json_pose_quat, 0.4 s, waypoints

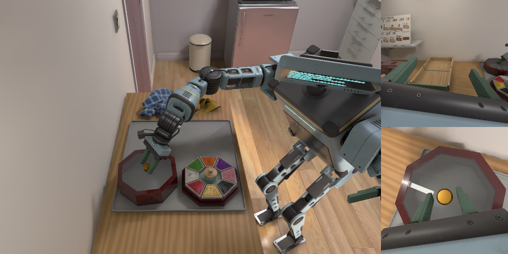R 776 -150 99, 54 8 -84, 14 -99 0, 48. L 430 453 388, 97 -25 -7, -26 -92 -30, 110. Base. Camera 954 577 970, -34 -66 -67, -89 45 0
{"right": {"position": [0.776, -0.150, 0.099], "rotation": [0.021, -0.956, -0.069, -0.285], "gripper": 0.048}, "left": {"position": [0.430, 0.453, 0.388], "rotation": [0.018, -0.704, 0.200, -0.682], "gripper": 0.110}, "base": [0.000, 0.000, 0.000]}

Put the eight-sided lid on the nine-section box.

{"right": {"position": [0.776, -0.151, 0.099], "rotation": [0.023, -0.956, -0.073, -0.285], "gripper": 0.023}}
